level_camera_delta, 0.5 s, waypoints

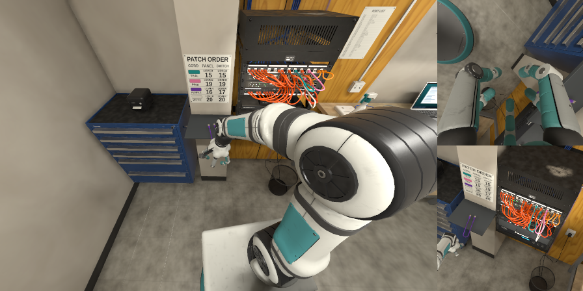R -15 587 468, -18 96 19, 29 -14 95, 60, tips 0 -38 147, 36 -12 147, 22 31 147, -23 31 147, -37 -12 147. Base. Camera 1622, 0 73 69, 100 0 0

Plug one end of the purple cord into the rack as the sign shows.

R496511520501593539481t500510500i490503500m494492500r507492500l510503500 B500500500
